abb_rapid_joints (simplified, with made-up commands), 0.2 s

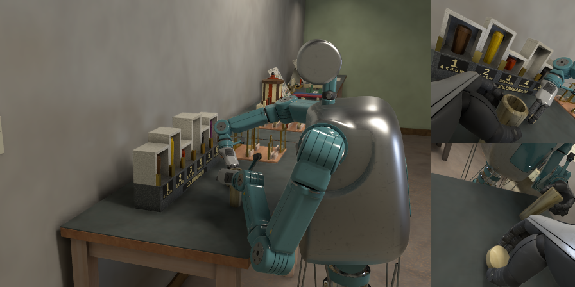R joints 96 54 -107 69 131 -83 -115, 481 -348 11, 0 0 -100, -51 86 0, 38, tips 15 19 124, 21 72 125, 4 73 126. L joints 27 7 -55 118 4 -49 91, 413 -157 98, -1 -93 -37, -100 1 0, 42, tips 15 -16 125, 21 -73 126, 4 -73 126. Torso joints 237. Base. Camera -9 1319 612, 31 -92 -25, -95 -32 1
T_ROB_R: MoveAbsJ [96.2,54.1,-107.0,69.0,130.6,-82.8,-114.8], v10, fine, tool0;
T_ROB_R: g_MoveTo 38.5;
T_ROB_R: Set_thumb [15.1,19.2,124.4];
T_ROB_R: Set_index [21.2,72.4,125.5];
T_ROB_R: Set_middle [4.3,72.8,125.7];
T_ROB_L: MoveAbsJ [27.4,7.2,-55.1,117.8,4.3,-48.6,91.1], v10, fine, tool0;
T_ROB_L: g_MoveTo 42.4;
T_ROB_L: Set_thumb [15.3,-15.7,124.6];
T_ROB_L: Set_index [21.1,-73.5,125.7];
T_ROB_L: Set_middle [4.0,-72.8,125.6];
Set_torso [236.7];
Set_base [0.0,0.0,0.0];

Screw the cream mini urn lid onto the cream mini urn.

T_ROB_R: MoveAbsJ [99.6,54.7,-109.3,70.5,132.0,-83.3,-113.9], v80, fine, tool0;
T_ROB_R: g_MoveTo 22.4;
T_ROB_R: Set_thumb [15.9,32.9,121.3];
T_ROB_R: Set_index [21.1,64.3,123.5];
T_ROB_R: Set_middle [4.3,68.8,123.6];
T_ROB_L: MoveAbsJ [27.9,7.5,-55.2,117.8,5.1,-48.5,90.9], v10, fine, tool0;
T_ROB_L: g_MoveTo 25.3;
T_ROB_L: Set_thumb [16.3,-31.7,121.6];
T_ROB_L: Set_index [21.1,-63.5,123.7];
T_ROB_L: Set_middle [4.0,-69.8,124.6];
